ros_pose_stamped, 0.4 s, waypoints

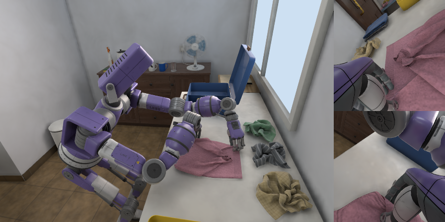R 494 107 16, 0 -1 -100, 9 100 -1, 23, tips 15 26 125, 21 63 126, 4 66 125, -13 68 121. L 706 72 16, 8 1 -100, -34 94 -2, 22, tips 15 -28 124, 21 -66 125, 4 -64 125, -12 -64 122. Base. Camera 589 -750 690, -23 84 -49, 97 22 -7
right_pose: {position: {x: 0.4940, y: 0.1067, z: 0.0157}, orientation: {x: -0.044, y: -0.999, z: 0.004, w: 0.002}}
right_gripper: {position: 0.0235}
right_thumb: {thumb_x: 0.0146, thumb_y: 0.0261, thumb_z: 0.1249}
right_index: {index_x: 0.0212, index_y: 0.0632, index_z: 0.1256}
right_middle: {middle_x: 0.0044, middle_y: 0.0659, middle_z: 0.1252}
right_ring: {ring_x: -0.0126, ring_y: 0.0677, ring_z: 0.1213}
left_pose: {position: {x: 0.7060, y: 0.0718, z: 0.0155}, orientation: {x: -0.172, y: 0.984, z: -0.003, w: 0.038}}
left_gripper: {position: 0.0218}
left_thumb: {thumb_x: 0.0151, thumb_y: -0.0282, thumb_z: 0.1244}
left_index: {index_x: 0.0212, index_y: -0.0662, index_z: 0.1250}
left_middle: {middle_x: 0.0039, middle_y: -0.0639, middle_z: 0.1253}
left_ring: {ring_x: -0.0124, ring_y: -0.0636, ring_z: 0.1216}
base: {forward: 0.0000, left: 0.0000, turn_left: 0.000}

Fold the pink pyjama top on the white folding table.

right_pose: {position: {x: 0.4942, y: 0.1020, z: 0.0112}, orientation: {x: -0.044, y: -0.999, z: 0.003, w: 0.004}}
right_gripper: {position: 0.0071}
right_thumb: {thumb_x: 0.0149, thumb_y: 0.0350, thumb_z: 0.1243}
right_index: {index_x: 0.0212, index_y: 0.0535, index_z: 0.1255}
right_middle: {middle_x: 0.0044, middle_y: 0.0577, middle_z: 0.1252}
right_ring: {ring_x: -0.0126, ring_y: 0.0613, ring_z: 0.1213}
left_pose: {position: {x: 0.7071, y: 0.0687, z: 0.0106}, orientation: {x: -0.173, y: 0.984, z: 0.000, w: 0.036}}
left_gripper: {position: 0.0088}
left_thumb: {thumb_x: 0.0149, thumb_y: -0.0347, thumb_z: 0.1245}
left_index: {index_x: 0.0209, index_y: -0.0597, index_z: 0.1255}
left_middle: {middle_x: 0.0039, middle_y: -0.0558, middle_z: 0.1254}
left_ring: {ring_x: -0.0124, ring_y: -0.0554, ring_z: 0.1216}
